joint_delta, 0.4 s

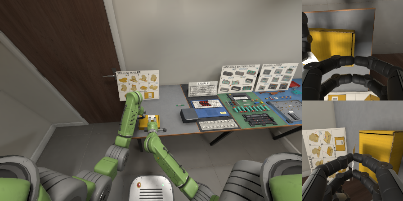R joints -42 -27 31 97 117 67 34, 507 -8 137, 87 -1 -48, -48 0 -87, 0, tips 18 -4 146, 18 7 146, -18 5 146, -18 -6 145. L joints -14 8 26 86 119 147 44, 536 97 140, 14 0 -99, 0 100 0, 0, tips 18 8 130, 18 -5 130, -18 -7 130, -18 6 130. Torso joints 788. Base. Camera 113 7 812, 66 -1 -75, -1 -100 0

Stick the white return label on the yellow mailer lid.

R500499500501500499500500t500513493i500481489m500482490r500516492 L499499501500499501500500t500499499i500502498m500503499r500497499 B504512497
